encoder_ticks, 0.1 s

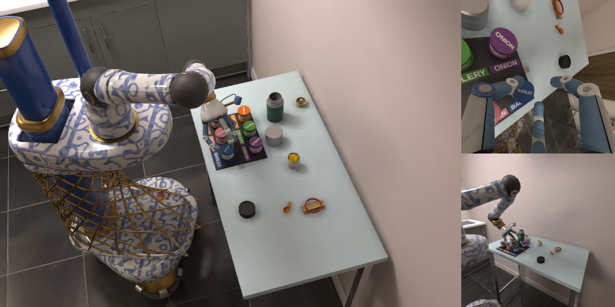R joints 25 67 62 139 72 -97 46, 416 17 829, 44 -55 -71, -47 -82 34, 52, tips 0 -35 146, 28 16 146, -30 19 146. Torso joints 522. Camera 634 -973 2139, -12 58 -80, 99 13 -6
2329,2807,2750,3629,2868,944,2566,52,0,-35,146,28,16,146,-30,19,146,522

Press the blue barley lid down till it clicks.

2331,2804,2752,3629,2871,944,2564,54,0,-35,146,30,17,146,-30,18,146,522
